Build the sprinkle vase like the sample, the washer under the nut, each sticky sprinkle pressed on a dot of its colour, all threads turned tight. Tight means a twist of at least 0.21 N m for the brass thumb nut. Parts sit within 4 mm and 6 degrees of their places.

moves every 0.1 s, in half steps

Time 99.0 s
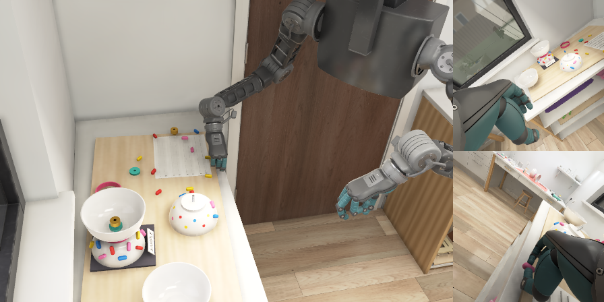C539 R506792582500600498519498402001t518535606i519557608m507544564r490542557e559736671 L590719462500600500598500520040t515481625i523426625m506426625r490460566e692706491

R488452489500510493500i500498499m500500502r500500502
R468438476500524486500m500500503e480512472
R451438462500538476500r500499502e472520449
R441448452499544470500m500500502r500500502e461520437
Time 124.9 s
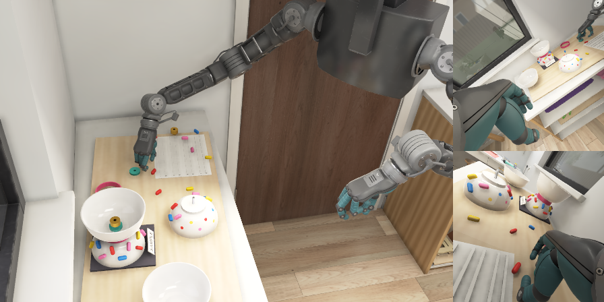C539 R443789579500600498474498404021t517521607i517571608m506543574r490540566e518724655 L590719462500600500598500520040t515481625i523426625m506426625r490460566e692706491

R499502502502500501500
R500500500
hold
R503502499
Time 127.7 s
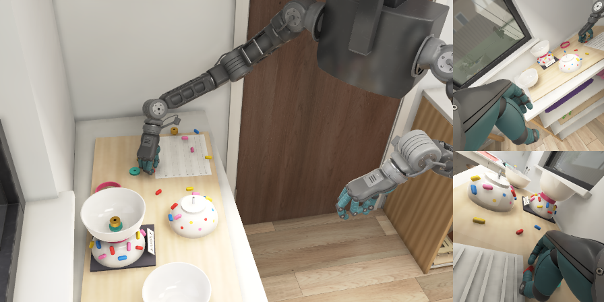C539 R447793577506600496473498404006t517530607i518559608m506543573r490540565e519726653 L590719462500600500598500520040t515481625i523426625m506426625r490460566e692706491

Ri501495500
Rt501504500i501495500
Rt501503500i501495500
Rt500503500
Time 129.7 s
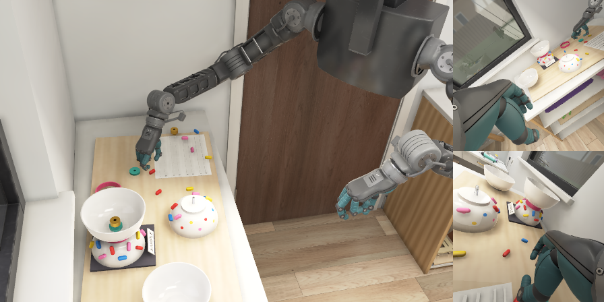C539 R448779565502600497454498411020t517522606i517571607m506543574r490540566e519726654 L590719462500600500598500520040t515481625i523426625m506426625r490460566e692706491

R527546429502530504500
R517546454501520503500
R508536481501508503500
R500518500
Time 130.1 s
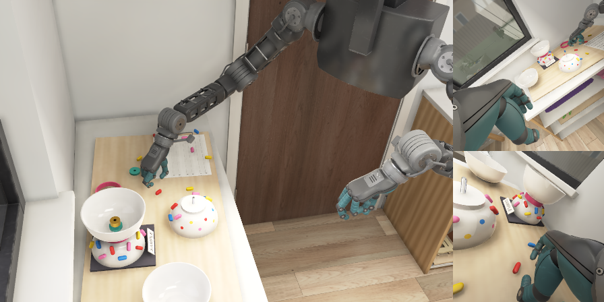C539 R452787555500600498441498419020t517522606i517571607m506543574r490540566e523731645 L590719462500600500598500520040t515481625i523426625m506426625r490460566e692706491

R499506502
hold
hold
R505512489500502500500
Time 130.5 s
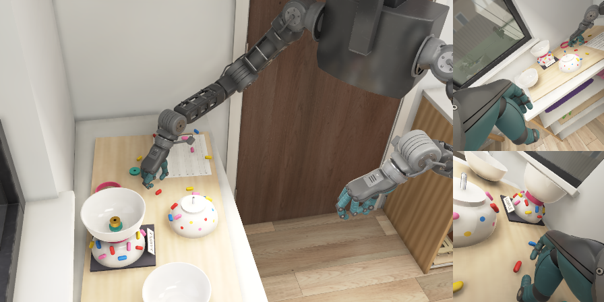C539 R452788555499600498441498419020t517522606i517571607m506543574r490540566e523731645 L590719462500600500598500520040t515481625i523426625m506426625r490460566e692706491

R509526480500504500500
R509532480
R504528488
R501520496
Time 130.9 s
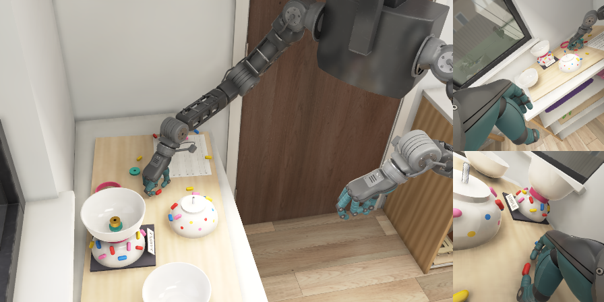C539 R454794551499600498440498420020t517522606i517571607m506543574r490540566e525733641 L590719462500600500598500520040t515481625i523426625m506426625r490460566e692706491

R500514500
R500510500
hold
R500502500
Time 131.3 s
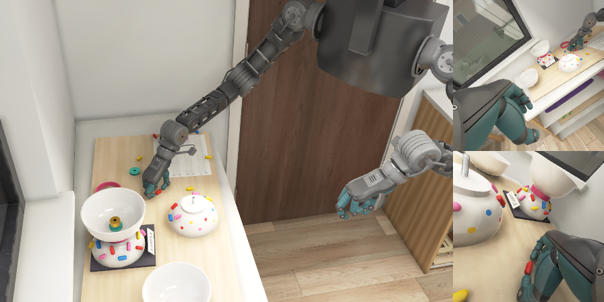C539 R453796551499600498440498420020t517522606i517571607m506543574r490540566e525733640 L590719462500600500598500520040t515481625i523426625m506426625r490460566e692706491

Rt499500501
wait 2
R503502499t500505500i500496500
hold
Ri501496500
R501500498i501495500
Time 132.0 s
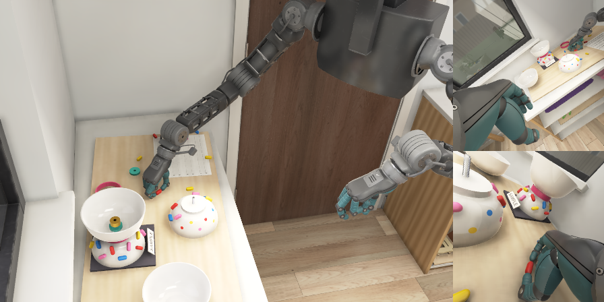C539 R454796551499600498440498420015t517526606i517568607m506543574r490540566e525733640 L590719462500600500598500520040t515481625i523426625m506426625r490460566e692706491

R501496498t501502500
R500496500t501502500i500496500
R499496502t500499500i500499500
R499494502t500500499i500499499m500500497r500500498
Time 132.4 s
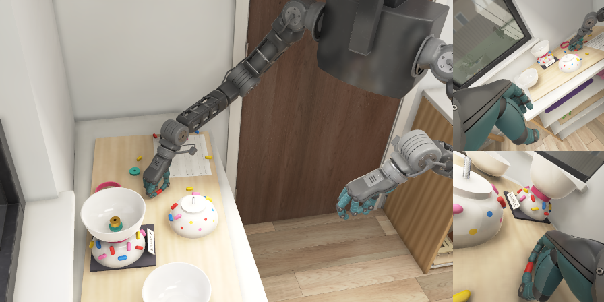C539 R454796551499600498440498420012t517526606i518564608m506543574r490540566e525733640 L590719462500600500598500520040t515481625i523426625m506426625r490460566e692706491

R500490500t500502499i501497499r500500497
R500488500i500497499m500500497r500500497
R500492500m500500497r500500497
Rm500500497r500501498
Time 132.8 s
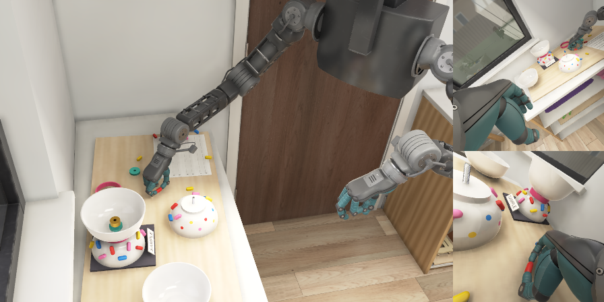C539 R454794551499600498440498420011t517527606i518564608m506544571r490540563e525733641 L590719462500600500598500520040t515481625i523426625m506426625r490460566e692706491

Rr500501498
hold
R500494500
R506472499501500503500
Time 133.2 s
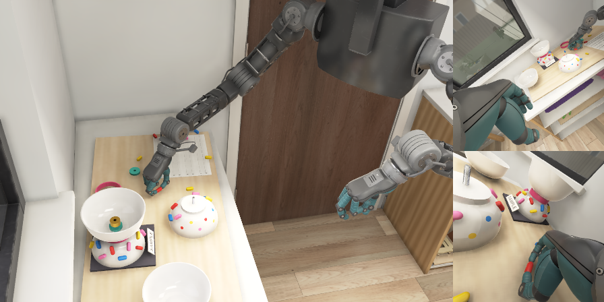C539 R454792551499600498440498420011t517527606i518564608m506543569r490541561e525733641 L590719462500600500598500520040t515481625i523426625m506426625r490460566e692706491

R514448497501496506500e506502516
R538424490504486519500
R565410484506476531500
R587418480508470537500
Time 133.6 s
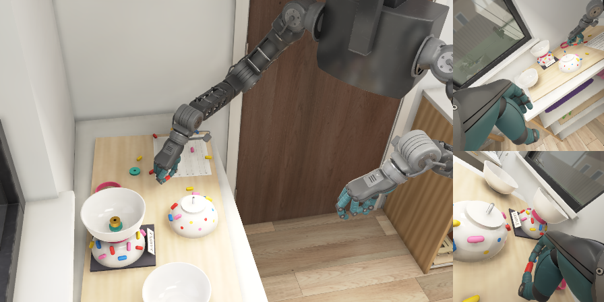C539 R464775548482598500451491413011t517527606i518564608m506543569r490541561e527733648 L590719462500600500598500520040t515481625i523426625m506426625r490460566e692706491

R594434480508468542500
R598454478506468541500
R597470475506470541500
R596486474508470542500
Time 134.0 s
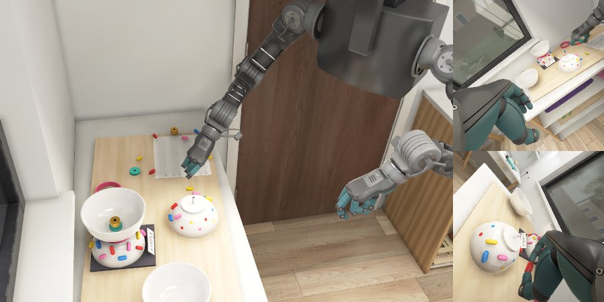C539 R481766544455590498474485405011t517527606i518564608m506543569r490541561e533734655 L590719462500600500598500520040t515481625i523426625m506426625r490460566e692706491

R596498474509468540500
R592512476507468539500
R585524476506470541500
R579538474508470542500
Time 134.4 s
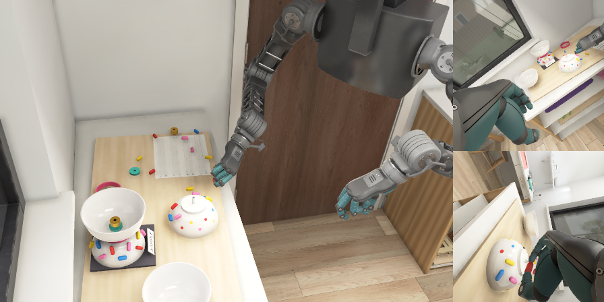C539 R503769537429570487505487401011t517527606i518564608m506543569r490541561e540737657 L590719462500600500598500520040t515481625i523426625m506426625r490460566e692706491

R570548473508468542500
R549558471506468541500
R528564473507470539500
R508552478506480526500
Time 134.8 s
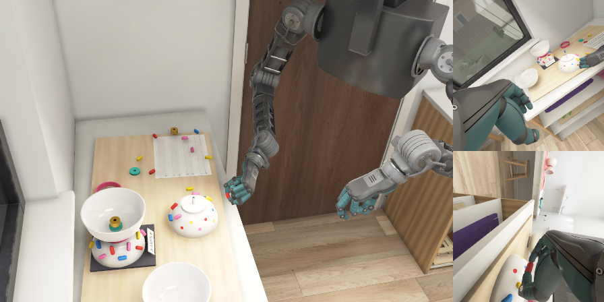C539 R512780531416548473530498405011t517527606i518564608m506543569r490541561e546739656 L590719462500600500598500520040t515481625i523426625m506426625r490460566e692706491

R490532486501490513500
R486512493499496504500
hold
R498500499
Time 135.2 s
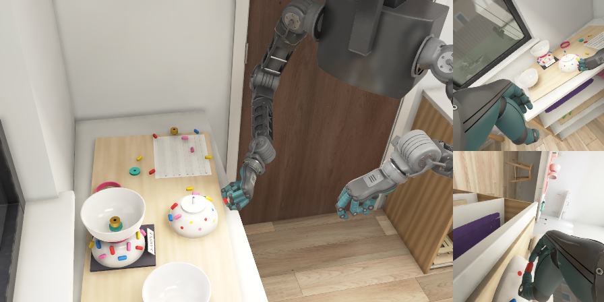C539 R510783529416545471533499405011t517527606i518564608m506543569r490541561e546740654 L590719462500600500598500520040t515481625i523426625m506426625r490460566e692706491

hold
R498502499
R485508494498498499500
R473514486498496499500
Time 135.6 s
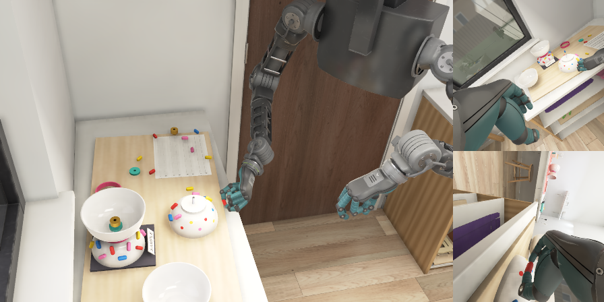C539 R509784529416545470533499406011t517527606i518564608m506543569r490541561e546740654 L590719462500600500598500520040t515481625i523426625m506426625r490460566e692706491

R469516486500496500500
R472514488500496500500
R478512492
R485508494
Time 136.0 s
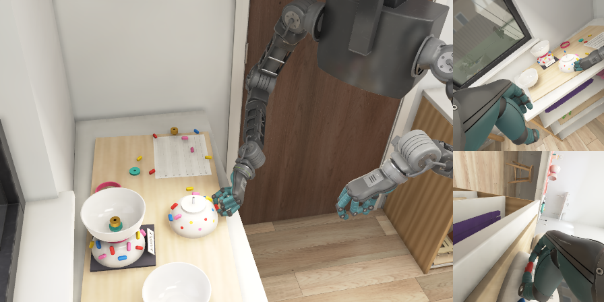C539 R502787526417545468535499406011t517527606i518564608m506543569r490541561e543740651 L590719462500600500598500520040t515481625i523426625m506426625r490460566e692706491

R491506496
R495504497
hold
hold
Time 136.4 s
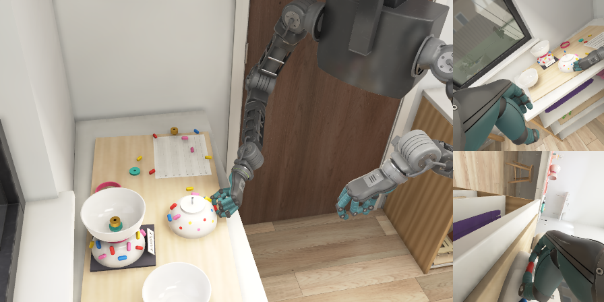C539 R501787525417545468535499407011t517528606i518564608m506543569r490541561e542740650 L590719462500600500598500520040t515481625i523426625m506426625r490460566e692706491

hold
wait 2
Rt499501500
R503502502t500501500i500499500
R505500503t500499500i500501500
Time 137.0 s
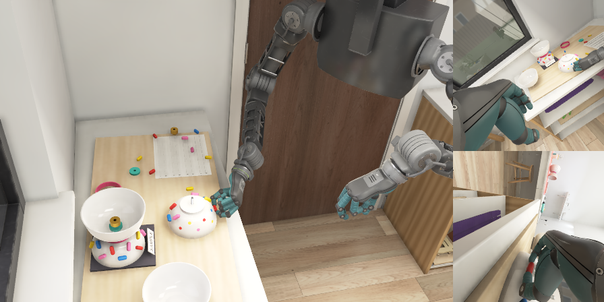C539 R502788525417545468535499406011t516528606i517565608m506543569r490541561e542740650 L590719462500600500598500520040t515481625i523426625m506426625r490460566e692706491

R508498503t500496500i500503500
R514494505t499494500i499505500
R519490508t500496500i499506500m500500503r500499502
R526486515498506496500t500498500m500500504r500499504
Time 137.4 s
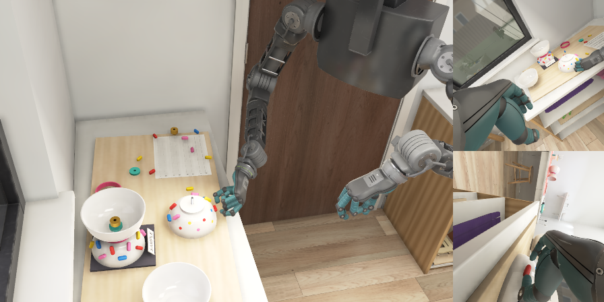C539 R504786527417545468536499407019t516523606i517570608m506543569r490541561e543740651 L590719462500600500598500520040t515481625i523426625m506426625r490460566e692706491

R530482523496512492500m500500504
R524478529490524483500m500500503r500500503
R507478532487534474500
R493480532484540470500
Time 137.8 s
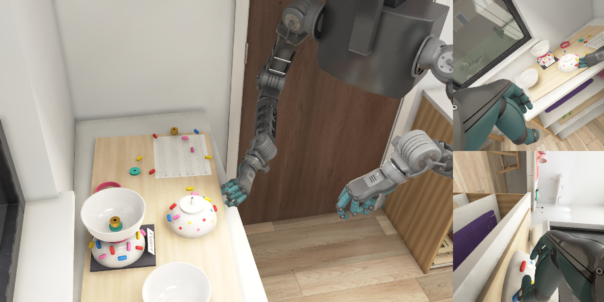C539 R509782534420556480515487402020t516522606i517572608m506543574r490540566e553741655 L590719462500600500598500520040t515481625i523426625m506426625r490460566e692706491

R482484534484542470500
R477488533484540470500
R473488532484540470500
R467490533486542471500e531506487
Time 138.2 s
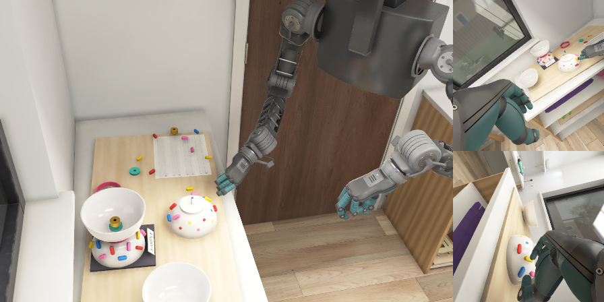C539 R504780541431572496480476405020t516522606i517572608m506543574r490540566e563743654 L590719462500600500598500520040t515481625i523426625m506426625r490460566e692706491

R464492531486540471500e508504488
R462494530483540471500e494502491
R462494530483540471500e484500491
R462498530484540470500e481500489
